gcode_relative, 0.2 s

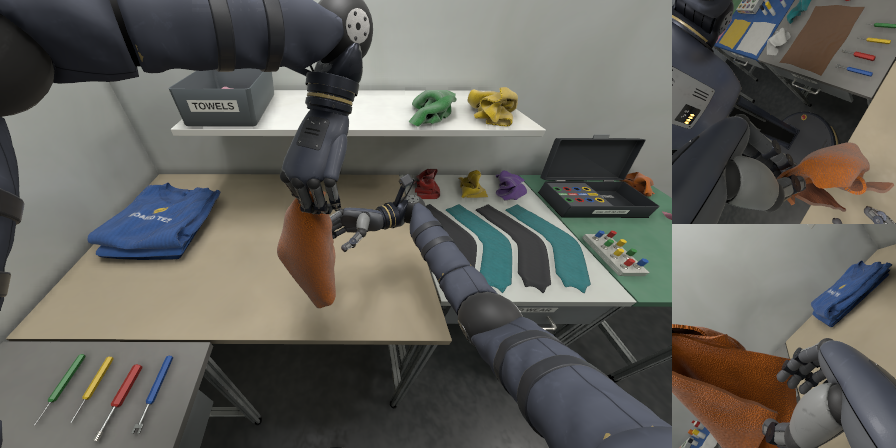R 533 3 233, -84 54 -9, 54 84 1, 44, tips 15 18 124, 21 76 125, 4 76 125, -13 76 121, -27 79 109. L 457 36 402, 18 -9 -98, 88 -44 20, 0, tips 23 -35 125, 22 -53 126, 4 -47 124, -13 -47 121, -28 -49 110. Base. Head 0 43. Camera 134 0 656, 73 0 -68, 0 -100 0

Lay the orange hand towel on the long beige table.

T1 G91 G1 X-15.7 Y3.4 Z0.6 A-0.5 B0.1 C0.8 S43.8
